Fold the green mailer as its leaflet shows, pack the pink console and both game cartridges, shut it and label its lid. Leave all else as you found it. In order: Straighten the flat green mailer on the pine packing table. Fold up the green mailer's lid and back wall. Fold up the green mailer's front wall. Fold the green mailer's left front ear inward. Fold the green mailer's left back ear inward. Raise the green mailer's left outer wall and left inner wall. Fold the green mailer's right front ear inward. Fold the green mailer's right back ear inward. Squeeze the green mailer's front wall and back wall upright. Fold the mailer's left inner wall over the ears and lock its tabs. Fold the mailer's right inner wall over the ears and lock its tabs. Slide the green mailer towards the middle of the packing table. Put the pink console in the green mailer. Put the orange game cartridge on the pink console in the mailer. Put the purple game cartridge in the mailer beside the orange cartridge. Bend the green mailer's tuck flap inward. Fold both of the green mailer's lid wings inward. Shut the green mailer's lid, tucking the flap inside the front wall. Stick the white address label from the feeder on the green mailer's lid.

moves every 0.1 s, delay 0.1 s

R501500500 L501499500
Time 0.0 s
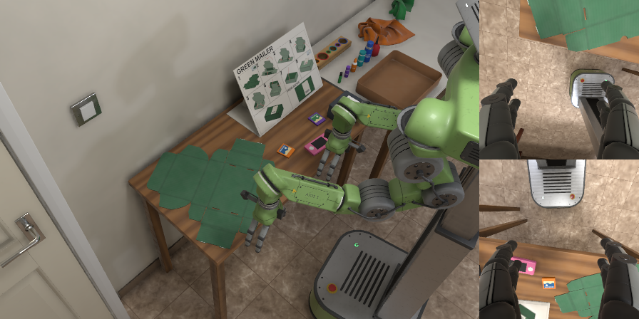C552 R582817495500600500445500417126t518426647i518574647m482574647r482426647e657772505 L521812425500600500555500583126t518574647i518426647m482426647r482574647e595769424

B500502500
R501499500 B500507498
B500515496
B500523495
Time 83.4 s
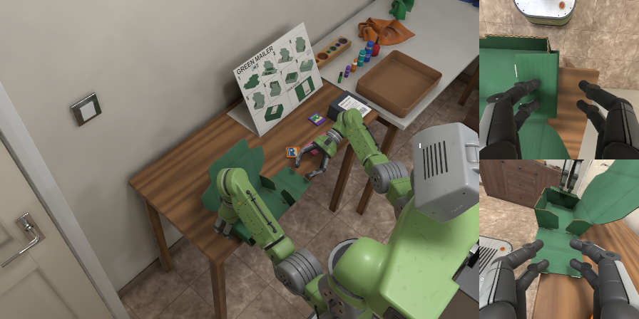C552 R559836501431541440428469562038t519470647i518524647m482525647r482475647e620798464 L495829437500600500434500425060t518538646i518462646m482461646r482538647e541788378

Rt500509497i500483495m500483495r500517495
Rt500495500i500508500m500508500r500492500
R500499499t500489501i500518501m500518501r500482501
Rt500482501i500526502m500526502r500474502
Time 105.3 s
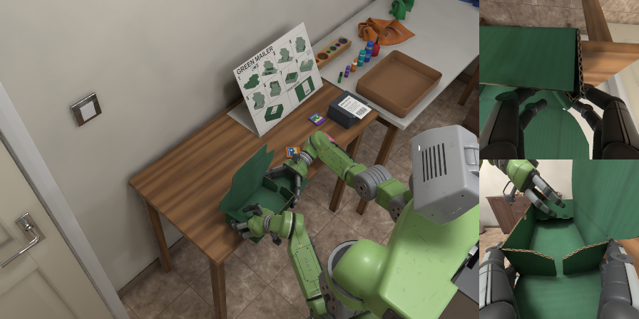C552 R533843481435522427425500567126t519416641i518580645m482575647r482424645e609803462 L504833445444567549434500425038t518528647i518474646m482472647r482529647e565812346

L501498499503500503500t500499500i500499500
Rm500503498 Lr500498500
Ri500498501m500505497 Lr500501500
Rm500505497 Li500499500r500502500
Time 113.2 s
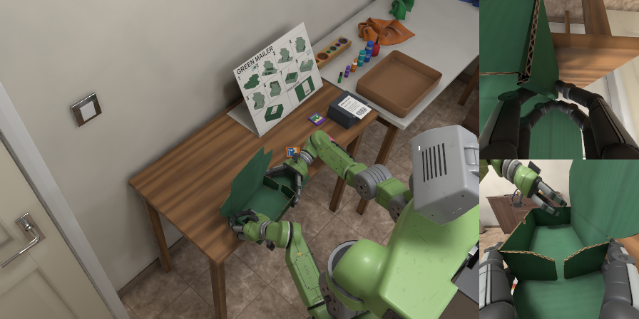C552 R534843481435522427425500566126t519414640i518580645m482576645r482425644e609803463 L498835443440561552434499425005t519499643i518478645m482488645r482503643e567813342

Rm500492504 L502514501m500498503
Rm500488505 L502514501m500500503
Rm500485505 L502514501m500501502
Rm500487505r500507502 Lm500498503
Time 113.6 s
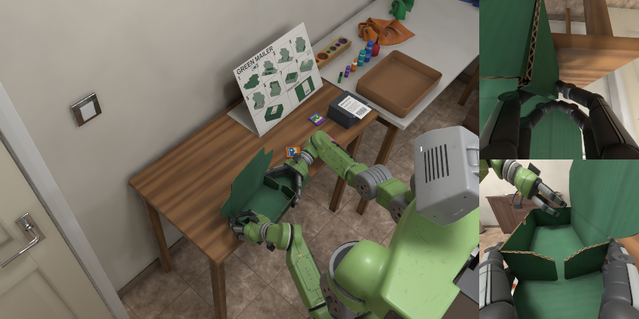C552 R534843481435522427425500567126t518414640i518580645m482577646r482425644e608803463 L499835443440560553434500425005t519500643i518479645m482491645r482504644e567814341

Lm500494503
Lm500491504
hold
L502512501
L502507502
L502502502
L500501503499502499500
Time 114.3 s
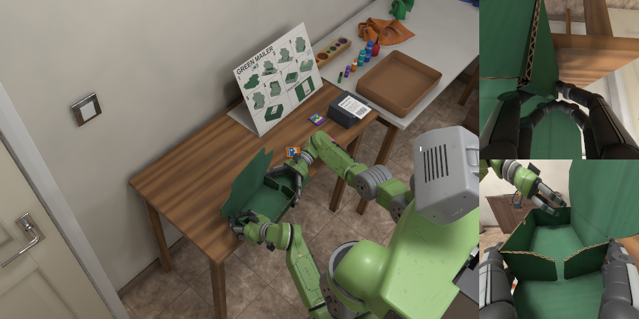C552 R534843481435522427426500567126t518414640i518580645m482576646r482425643e609803463 L498836443440560553434500425005t518499643i518478645m482492645r482505644e567814341

L498501505500503499500m500494501
L496501507500504499500m500490502
L495502508500505499500m500489502
L495501509500505500500i500507498m500486504
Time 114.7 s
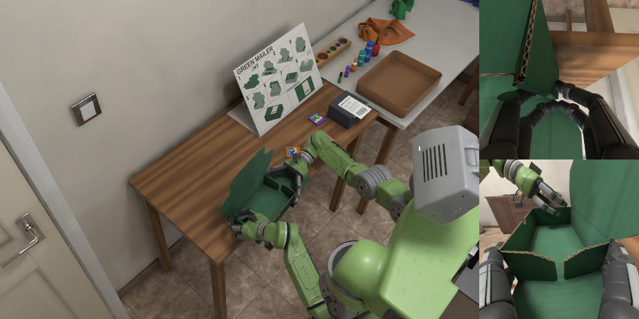C552 R533843481434522428426500567126t518414640i518580645m482577646r482425643e609803463 L497835444442561554431500427005t519499642i518478645m482491645r482504644e567813343

Rm500497501 L496501508500504500500t500489493
L497501506i500508498
Ri500493504m500496501r500506502
Rt500500501m500494502r500504501
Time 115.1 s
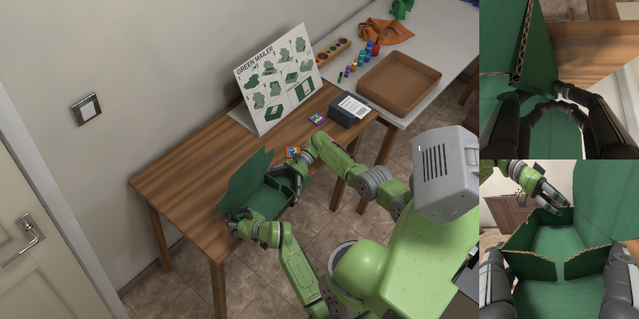C552 R533843481434522428427500568126t519415641i518583643m482579645r482426644e609804462 L495835446445562557428499431005t519498642i518477645m482489645r482504644e566814345

Rt500499500i500490505
Rr500503501 Lt500492495i500506498m500499501
Rt500502500 L502499502t500497499i500502500r500499500
L502497502500501499500t500501500i500499500m500499500r500501500
L501497502t500501500m500498500r500502500
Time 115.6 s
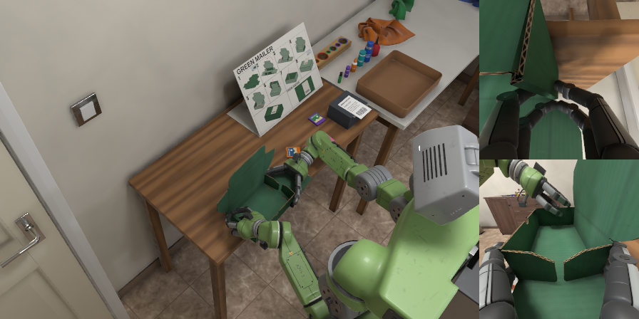C552 R533843481434522428427500568126t518414641i518583643m482578645r482425644e609804462 L495835446446562557427499431006t519499643i518477645m482489645r482504644e566814345

Lt500501499i500498500m500497500r500502500
Rr500506502 Lt500500499i500498500m500496500r500503500
Ri500492504m500495502 Lt499505499i500495500m500493500r500508501
Rr500507502 Lt499519501i500487500m500487501r500516502
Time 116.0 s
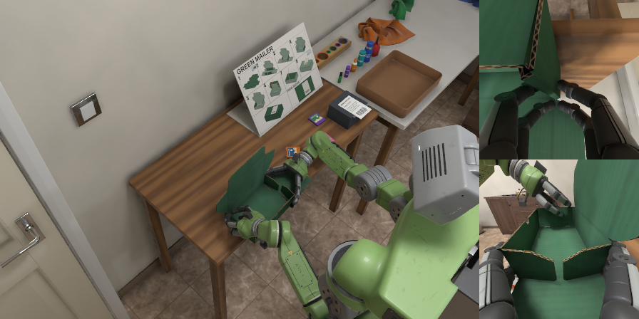C552 R533843481434522428426500567126t518415641i518582644m482577645r482425643e609804462 L495835447446562557427500432015t520504644i518473646m482486645r482506644e566813345

Lt499524502i500485501r500516503
Rr500508502 Li500487500m500494501r500512501
Lt500506502i500491501r500507501
Li500495500
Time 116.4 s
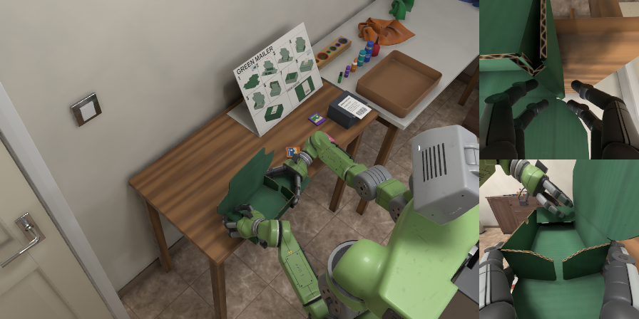C552 R533843481435522427425500567126t518415641i518581644m482577645r482425643e609803462 L495835447446562557427500432053t518527646i518458646m482475646r482522646e565813345

Li500502501
Li500505500
Li500506500
Li500506500
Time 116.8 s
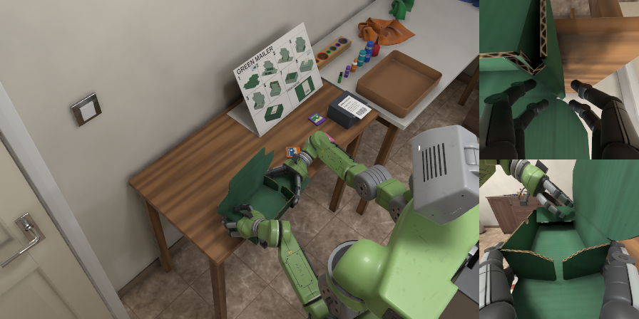C552 R533843481435522427425500567126t518415641i518581644m482577645r482425643e609803462 L495835447446562557427500432052t519525647i518457647m482475646r482524647e565813345

hold
Li500505500
hold
hold
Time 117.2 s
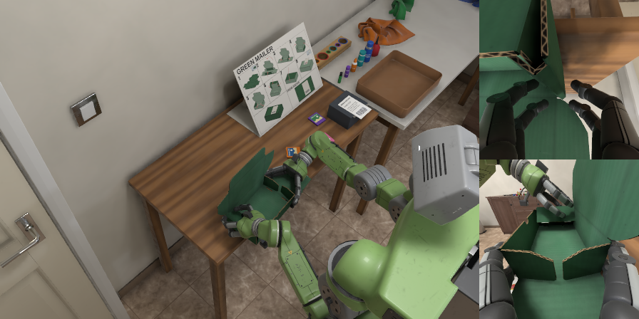C552 R533843480435522427425500567126t518415641i518581644m482577645r482425643e609803462 L495835447446562557427500432049t519525647i518461647m482475646r482524647e565813345

hold
L500499499500500499500t500499500m500499500
L501498499499501493500t500495500i500501500m500504501r500496500
L502496500498502486500t500495500i500500499
L502495501498502482500i500499500r500496500
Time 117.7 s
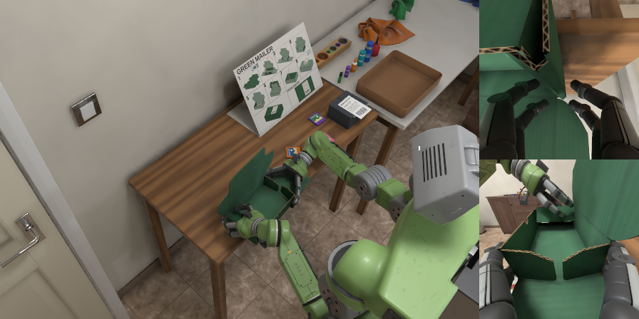C552 R533843480435522427425500566126t518415641i518581644m482577645r482425643e609803462 L496834447449564557427503432046t519524647i518462647m482475646r482524647e565813346

L502495501498502481500t500496499i500507499m500505498r500495499
L501497499499504481500t500489496i500519497m500515494r500485495
L500497498501506482500t500482493i500529493m500524490r500476490
L500498498502507482500t500481492i500525493m500522490r500477489
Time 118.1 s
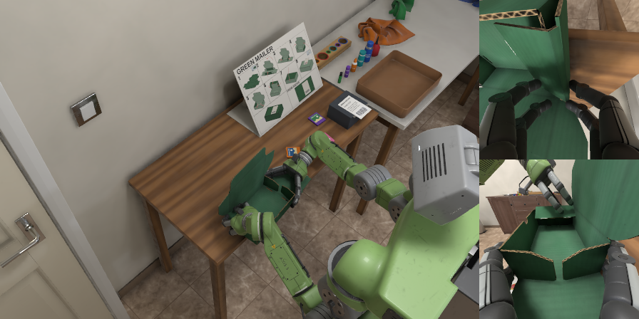C552 R533843481435522427425500566126t518415641i518581645m482576645r482424643e608803462 L497833447470576557427521435036t519520647i518468646m482483645r482517646e560809353

L501499499503508482500t500490496i500510498m500507498r500487495
L501500498503508482500t500492498i500503500m500502501r500492498
Rm500496501 L502501498503508482500t500495500i500497502m500498503r500496501
Rr500508503 L501501498504507482500t500497500i500493502m500495503r500500502
